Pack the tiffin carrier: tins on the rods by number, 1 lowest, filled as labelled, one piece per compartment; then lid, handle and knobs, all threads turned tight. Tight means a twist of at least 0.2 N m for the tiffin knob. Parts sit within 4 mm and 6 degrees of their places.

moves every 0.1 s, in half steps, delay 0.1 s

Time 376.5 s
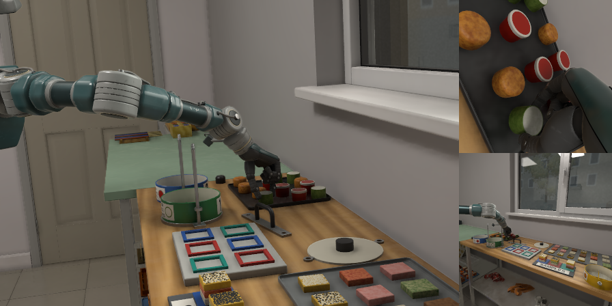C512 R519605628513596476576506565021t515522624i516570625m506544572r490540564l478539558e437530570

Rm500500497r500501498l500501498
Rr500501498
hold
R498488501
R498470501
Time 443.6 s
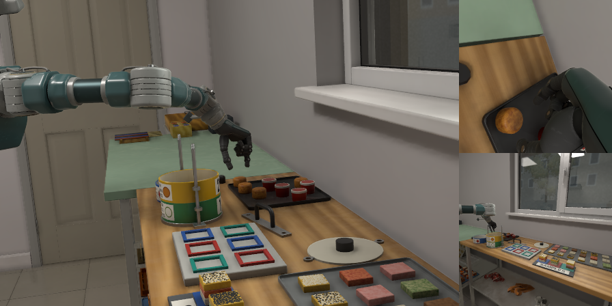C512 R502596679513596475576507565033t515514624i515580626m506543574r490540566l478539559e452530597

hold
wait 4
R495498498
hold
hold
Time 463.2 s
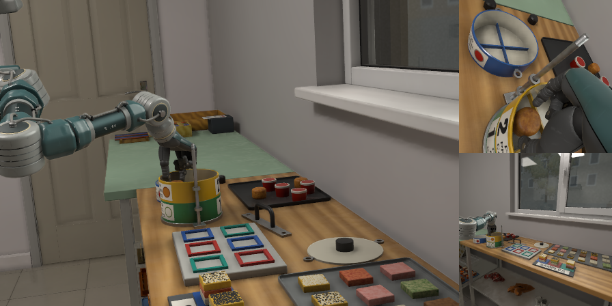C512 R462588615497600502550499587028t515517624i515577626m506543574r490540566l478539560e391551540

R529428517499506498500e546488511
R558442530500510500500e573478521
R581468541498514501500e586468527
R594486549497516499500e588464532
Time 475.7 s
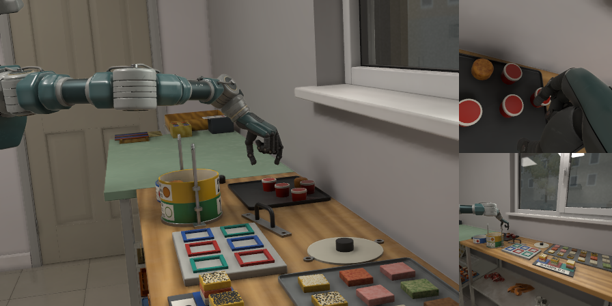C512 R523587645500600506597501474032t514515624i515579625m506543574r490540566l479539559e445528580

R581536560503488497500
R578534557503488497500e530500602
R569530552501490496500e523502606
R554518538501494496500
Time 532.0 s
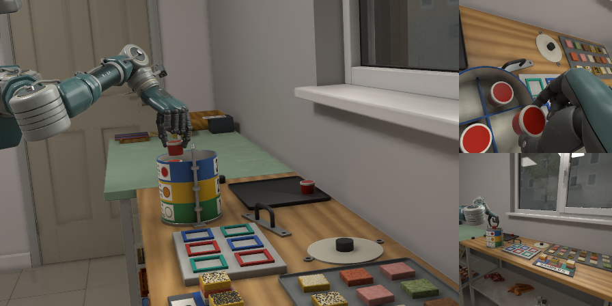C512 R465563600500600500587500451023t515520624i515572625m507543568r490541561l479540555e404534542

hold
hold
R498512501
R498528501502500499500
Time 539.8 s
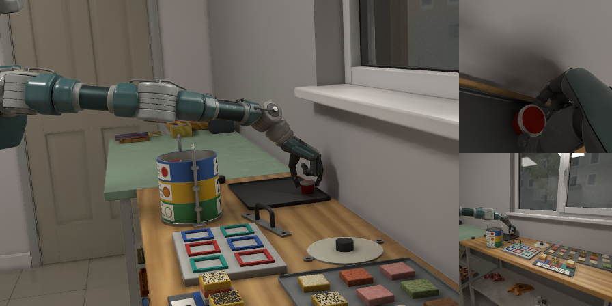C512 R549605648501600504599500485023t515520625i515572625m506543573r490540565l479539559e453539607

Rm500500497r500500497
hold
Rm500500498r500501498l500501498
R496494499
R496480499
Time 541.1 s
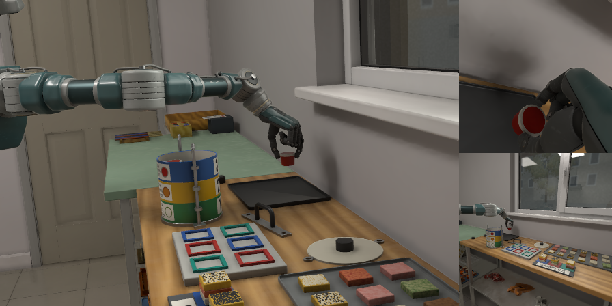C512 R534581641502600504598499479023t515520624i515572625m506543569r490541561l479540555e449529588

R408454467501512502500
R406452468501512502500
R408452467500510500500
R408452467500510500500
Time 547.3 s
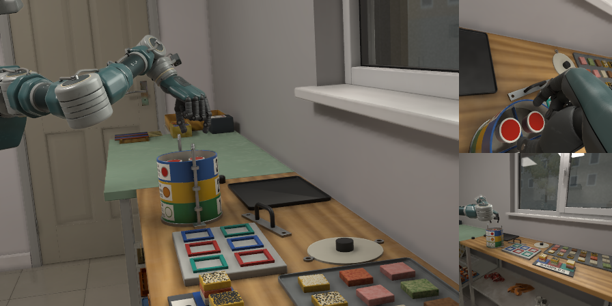C512 R476557619502600504590500456033t515514624i515580626m506543577r490540566l479540559e423530553

Rt500476499i505522499m499537546
Rt500479498i506519498m501558538
Ri505512498m502543519
Rm501527503
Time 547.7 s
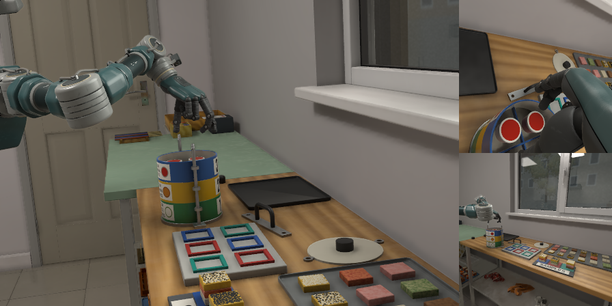C512 R476557619502600504590500455090t515491624i521603625m505587625r490540566l479540559e423530553

Rm500512499
hold
R504500499t500505501i500495501m500495499
R514502493498502501500t500510501i500489501m500489500
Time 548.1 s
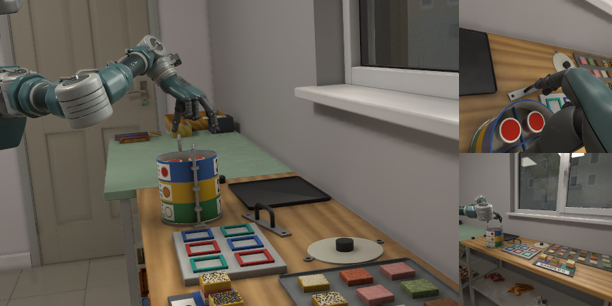C512 R476558619502600504590500456096t515489623i524604625m506604625r490540566l479540559e423530553

R528504484496504501500t500515501i500488501m500488500
R544508476496506501500t500513500i500489500m500488500
R553510470498506501500t500511500i500489500m500488500
R555510470498508501500t500505500i500490500m500489500
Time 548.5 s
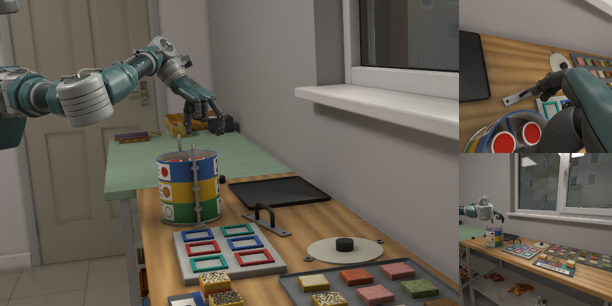C512 R483559615501600502588500453071t515504624i524591626m506590625r490540566l479540559e424530554

R546506473496506501500t500506500i500496500m500495500
R534504482498504501500t500505500i500496500m500497500
R519502489
R504500494499502498500i500498500m500497500r500500499
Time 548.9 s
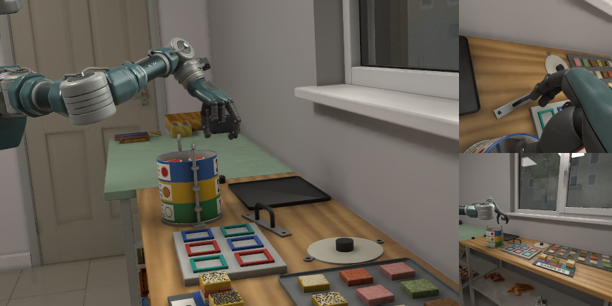C512 R493561610500600501586501449057t515511624i524583626m506582625r490540566l479540559e425529555

R497498499t500503500i500498500m500497500r500500497l500500498
Rt500501500i500499500m500499500r500501500l500499500
R498498501500500500500m500501500r500500501
Rt500499500 B498497500
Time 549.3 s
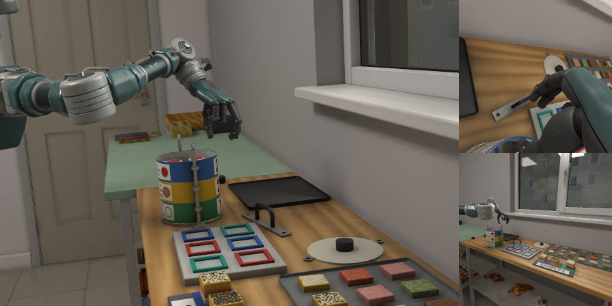C512 R493561610500600500586500449052t515513624i524581626m506580625r490540565l479539559e425529555

Rl500500501 B492491500
B484482501
B476473501
B470465501
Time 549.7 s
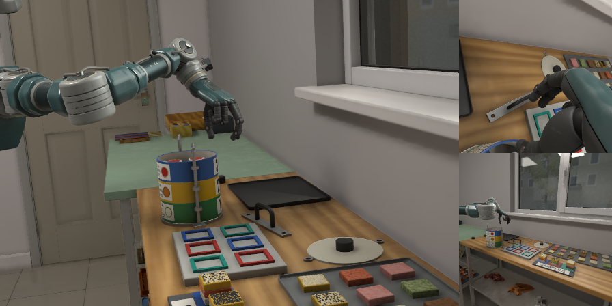C512 R494561604500600500586500449053t515513624i524581626m506581625r490540566l479539560e426529550

R497500497 B465459501
B463457501
B463457502
B465460502
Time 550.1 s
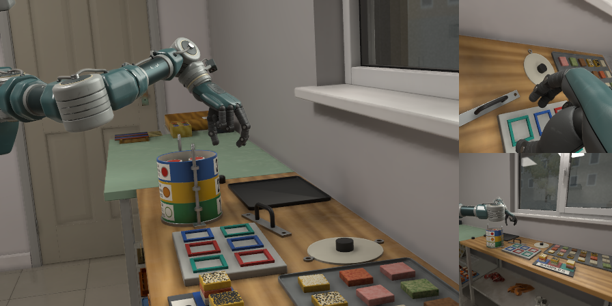C512 R498561581500600500586500449053t515513624i524581626m506581625r490540566l479539560e429529529

B468464502
B474471501
B482479500
B490488500
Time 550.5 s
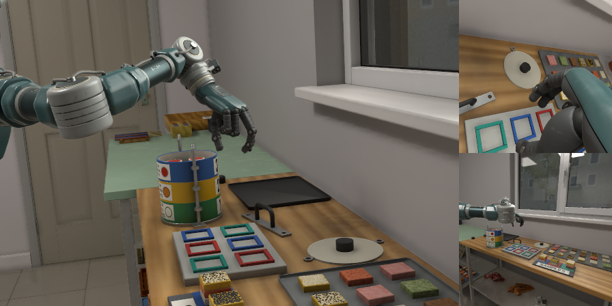C512 R500561563500600500586500450053t515513624i524581626m506581625r490540566l479539560e433529510

hold
hold
hold
hold
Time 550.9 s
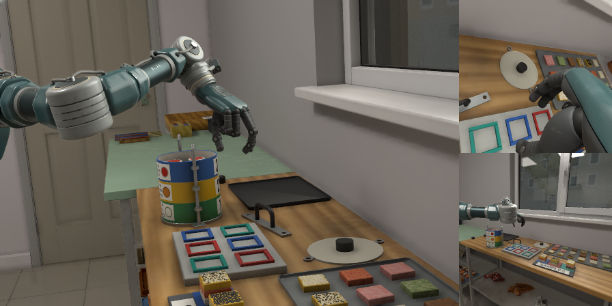C512 R500561562500600500587500450053t515513624i524581626m506581625r490540566l479539560e433529506

hold
hold
hold
hold
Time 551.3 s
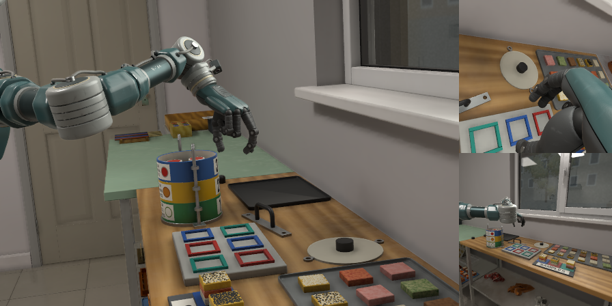C512 R501561561500600500586500450053t515513624i524581626m506581625r490540566l479539560e433529506

hold
R510506492500502500500
R528516484500504500500
R551528471500506500500
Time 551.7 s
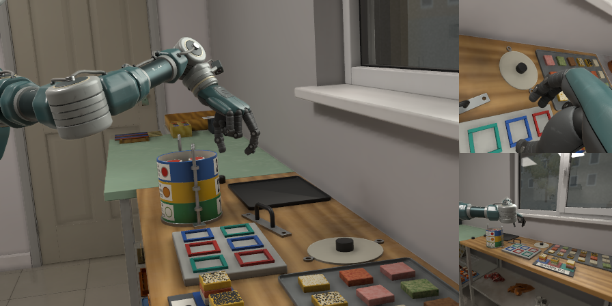C512 R502562560500600500586500449053t515513624i524581626m506581625r490540566l479539560e433529506

R567536461500508500500
R577542453499512498500
R581544452499512498500
R582546451499512498500
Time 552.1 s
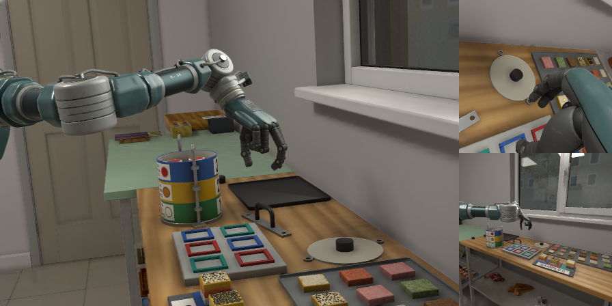C512 R517570552500600500582500443053t515513624i524581626m506581625r490540566l479539560e436529508

R585546453499512498500
R585546453501512497500
R582546451499512498500
R581548452499512498500
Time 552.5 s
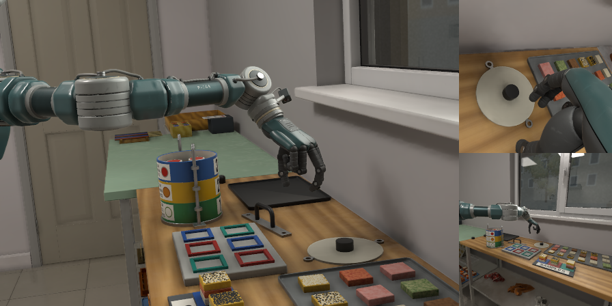C512 R536580542499600501577501436053t515513624i524581626m506581625r490540566l479539560e442529515

R578552455499510498500
R563564463499508498500
R544570474499506498500
R521560486
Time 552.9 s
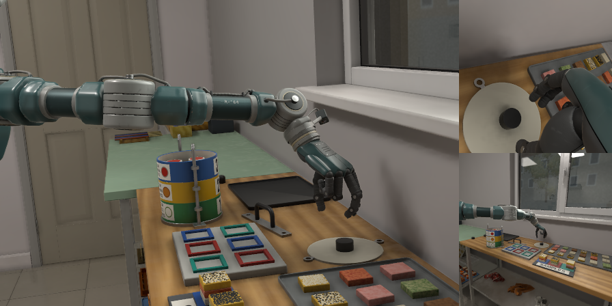C512 R551593533499600501572501431053t515513624i524581626m506581625r490540566l479539560e451531527

R507542495e513512531
R497522499
hold
hold
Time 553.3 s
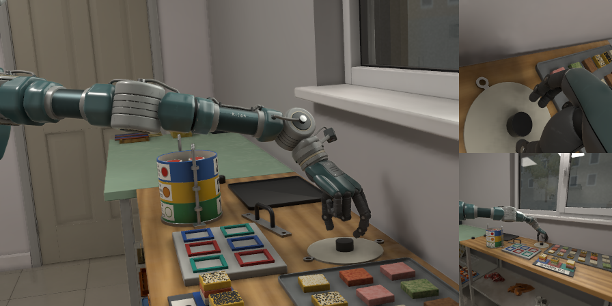C512 R553601532500600501572501431053t515513624i524581626m506581625r490540566l479539560e454534533

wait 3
R494496502
hold
hold
R494498500
hold
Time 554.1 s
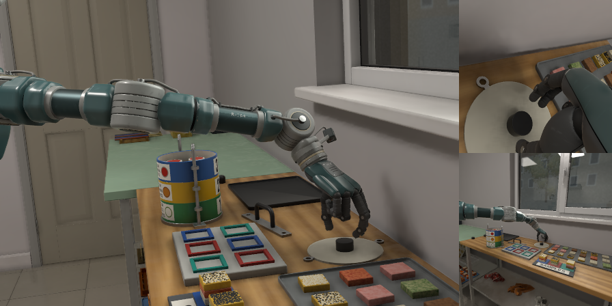C512 R553601533500600501572500431053t515513624i524581626m506581625r490540566l479539560e454534533

hold
R496508499501502497500
R496518499501504497500t500503500i500497500m500497500
R496524499t500505500i500495500m500495500
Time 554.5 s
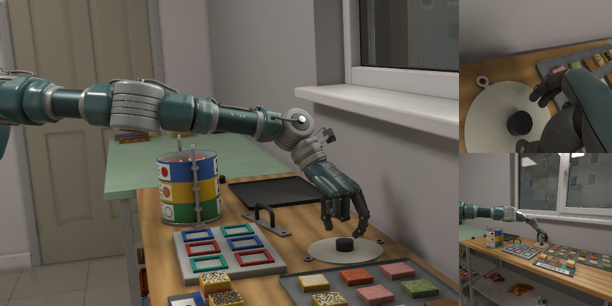C512 R553601532501600501571500430053t515513624i524581626m506581625r490540566l479539560e454534533

R498522501i500495500m500495500
R496522501t500505500i500495500m500495500
R494518502t500501500i500498500m500499500
Rt500505499i500496499m500497499r500500499l500500499
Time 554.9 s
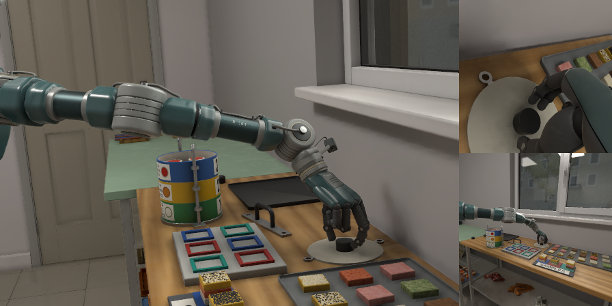C512 R553607533501600501571500429043t515517624i524575626m506575625r490540566l479539560e454536535

R496500499t500501500i500499500m500499500r499500500l501500500
Rt500502500i500498500m500498500
Rt500505500i500496500m500497500r500501498l500501498
Rt500504500i500495500m500496500r501500500l500501500
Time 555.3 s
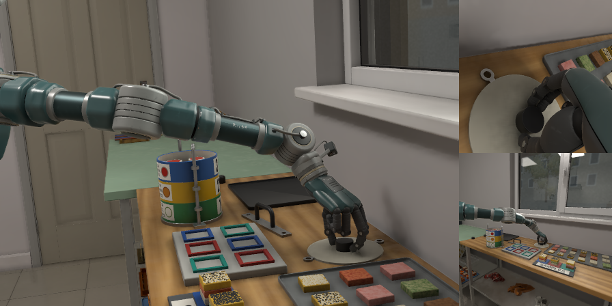C512 R553608532501600501571500429038t515520624i523573626m506573625r490540566l479539560e455536535

Rt500508500i500495500m500495500
Rt500499500i500499500m500496500r500500501l500499501
Rm500495500
Rt500504499i500496499m500499499
Rt501511498i500495499m500498499r500500498l500501498
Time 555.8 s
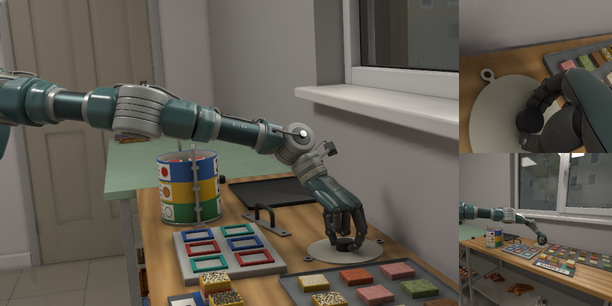C512 R553608532501600501571500429032t515521624i524569626m506568626r490540566l478539559e455536535

Rt500509498i500496499m500500499r500500497l501501497
Rt500508498m500498499
Rt500508499i499495499r500500497l501501498
Rt501508499m500497499r500500497l500500498
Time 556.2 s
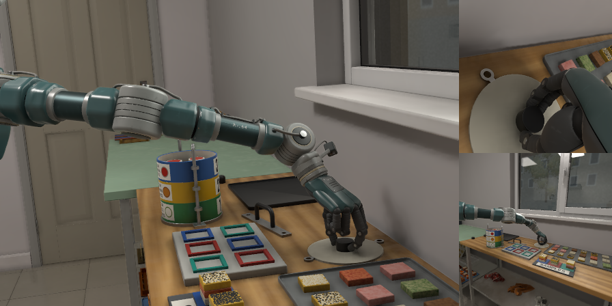C512 R553608532501600501571500429030t515524624i524569625m506569625r490540563l479540556e455536535

Rl500500498
Rt501509498r500500497l500500498
R496488499l500501498
R496470499i499494499r500501497l500501498
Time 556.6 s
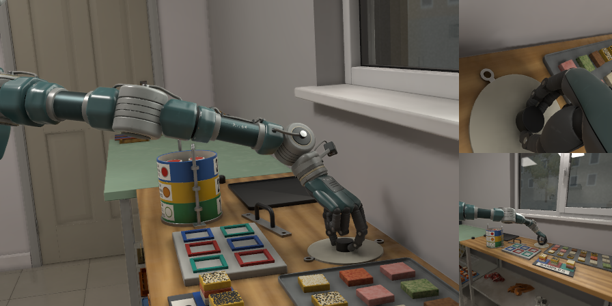C512 R553608532501600501571500429030t515524624i524569625m506569625r490540560l479540554e455536535

R492442503m500496499l500501498
R489414506500498500500l500501498
R481398513500494500500t502510498i499493498r499501498
R473394520500488500500t502511498m500496499
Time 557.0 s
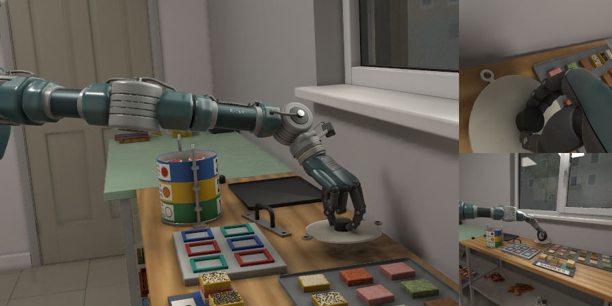C512 R552595533501600501571500430030t515524624i524569626m506569625r490541557l478542552e453533531

R461398533500482500500
R450406545500478500500r500502499
R439420556500472500500
R431434563500468500500
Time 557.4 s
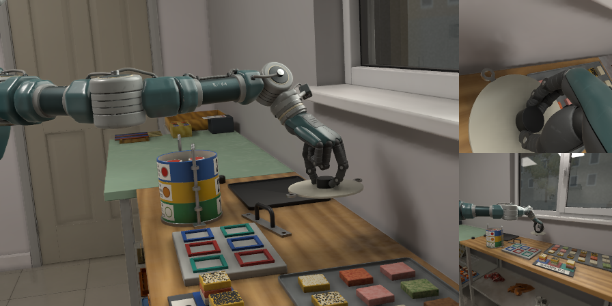C512 R544575541501600501580499440029t516524624i524568625m506568625r490543556l478542551e447529521

R425448569501464502500
R420458573501462502500e471504468
R419464576501462502500
R419466576501462502500
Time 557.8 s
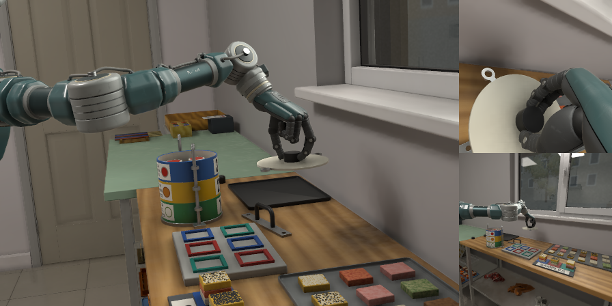C512 R529564555502600500593499463029t516524624i524568625m506568625r490543556l478542551e440528513

R419468578503460501500
R418468578503460501500
R418468578501460502500
R418468578501460502500
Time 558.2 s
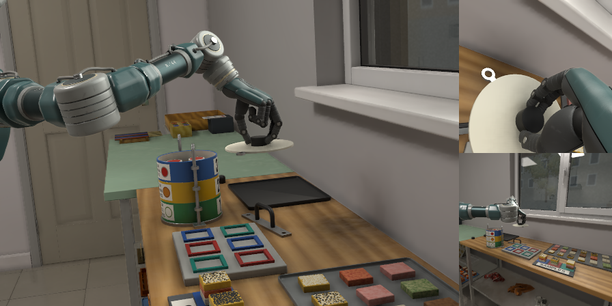C512 R512557570502600501599498490029t516524624i524568625m506568625r490543556l478542551e436528508

R418468578501462502500
R418468578500462500500
R418468578500460500500
R419466578501460502500
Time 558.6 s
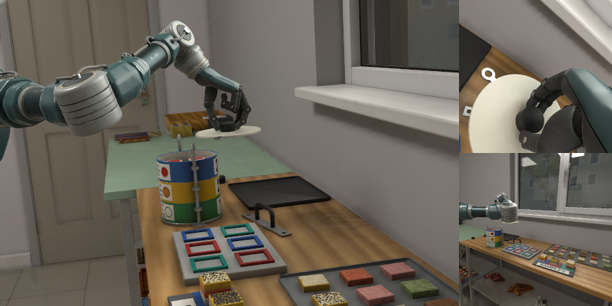C512 R495551586502600500598498518029t516524624i524568625m506568625r490543556l478542551e437528509

R419466576501460502500
R419468576501462502500
R424484572500464500500t500511498
R431510563500468500500
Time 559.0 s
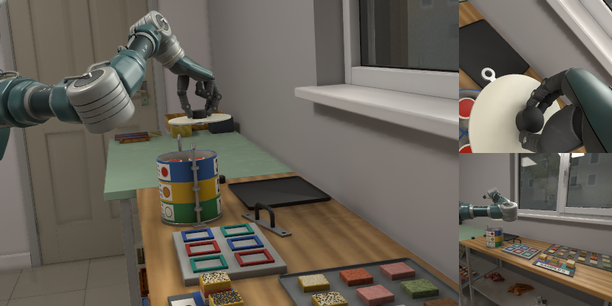C512 R479544602501600501590498545029t516524624i524568625m506568625r490543556l478542551e441527514

R448532546500476500500
R472540523501488502500
R489530506
R496514499
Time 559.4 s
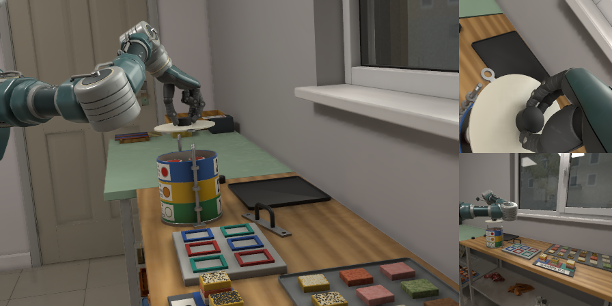C512 R470551610501600501582499557029t515524624i524568625m506568625r490543556l478542551e444527517

hold
hold
R498498501
hold
hold
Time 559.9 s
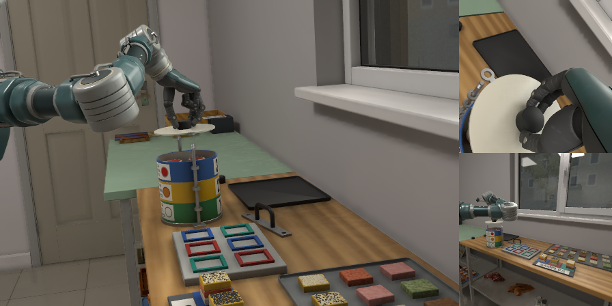C512 R470552610501600501582499557029t515524624i524568625m506568625r490543556l478542551e443527516

R500498500
hold
hold
hold
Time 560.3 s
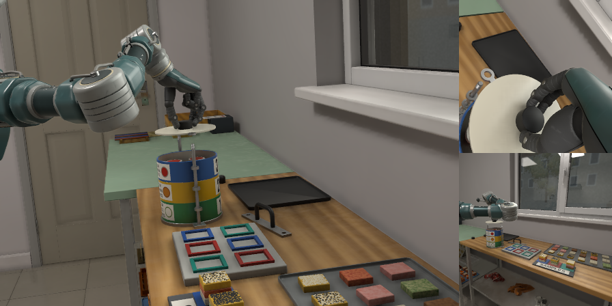C512 R471552610501600501582499557029t515524624i524568625m506568625r490543556l478542551e443527516

R496510499500496500500
R493520498501494502500
R495522498
R495518498500498500500
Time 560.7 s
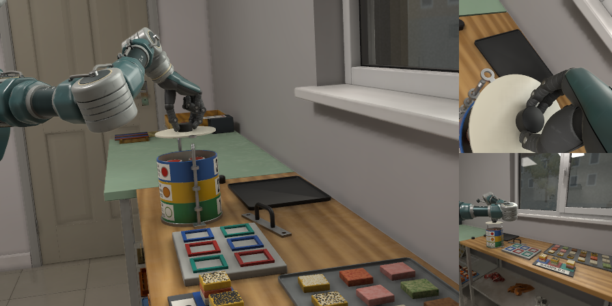C512 R470554610500600501581499558029t515524624i524568625m506568625r490543556l478542551e442528515

R496514499
R496512501
R498510501
R497510499
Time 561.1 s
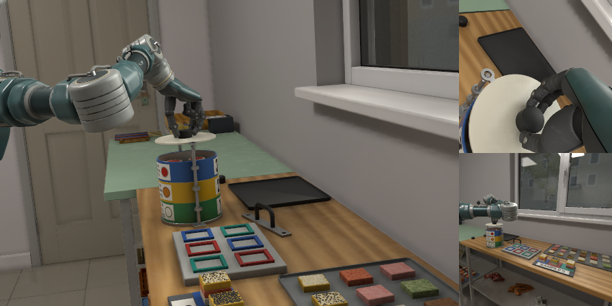C512 R470558610500600501581499559029t515524624i524568625m506568625r490543556l478542551e441528514

hold
hold
R496498501
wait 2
R498500501
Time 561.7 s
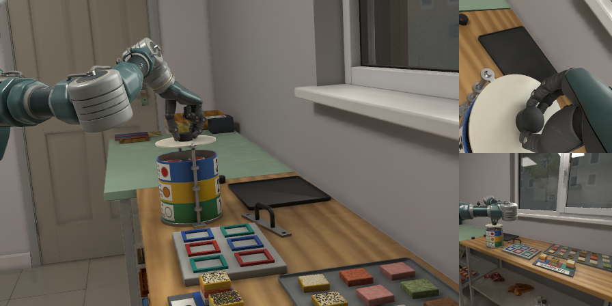C512 R470559610500600501581499559029t515524624i524568625m506568625r490543556l478542551e441528513

R498504501498498501500
R500504500
R500502500
R498502501
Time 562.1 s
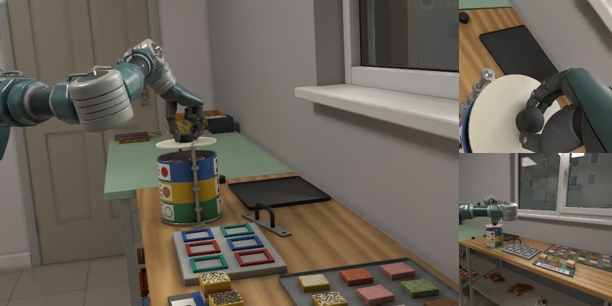C512 R471560610500600500580500560029t515524624i524568625m506568625r490543556l478542551e441528514

R497500503t501512497
R494500502
hold
R496500499
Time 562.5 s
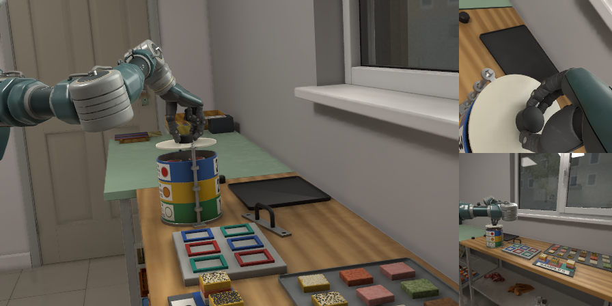C512 R471561610500600500580500560029t515524624i524568625m506568625r490543556l478542551e441528514

hold
R497500499
hold
R497500499
hold
R496504501
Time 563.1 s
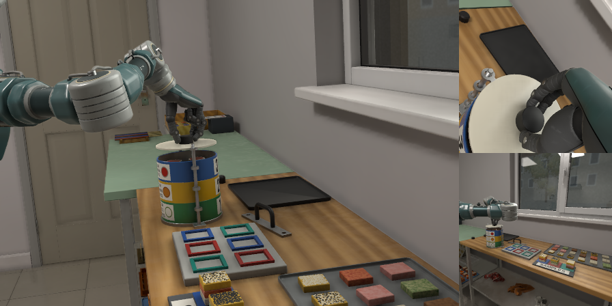C512 R471561610500600500580500560029t515524624i524568625m506568625r490543556l478542551e441528514

R496506501
hold
hold
hold
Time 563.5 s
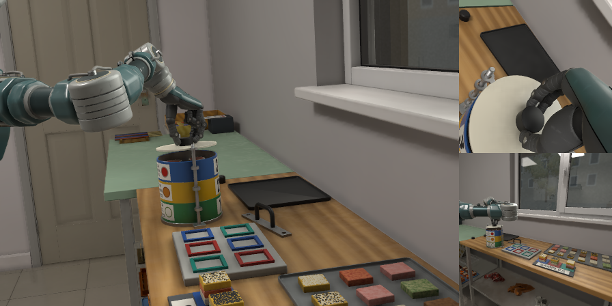C512 R471562610500600500580500560029t515524624i524568625m506568625r490543556l478542551e441528514

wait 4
R496496499503500501500
hold
R497494497504500501500
R497494499505500502500
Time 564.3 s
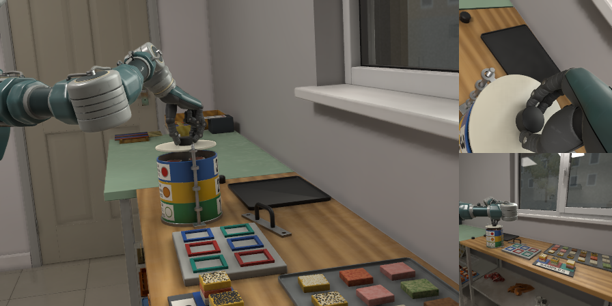C512 R470562610499600501580500560029t515524624i524568625m506568625r490543556l478542551e441528513

R497494499505500502500
R497496499505500502500
R497496499
R497496499503500501500
